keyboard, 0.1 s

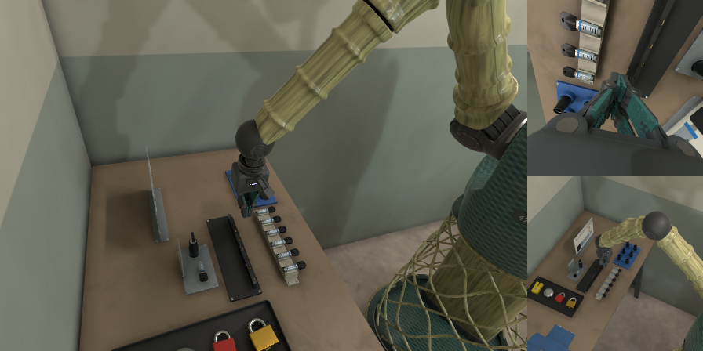R 2 600 630, -5 99 12, -94 0 -34, 0. Base. Camera 676, 5 61 79, 100 -9 0

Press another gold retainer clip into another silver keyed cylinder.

> d13 r1 w3
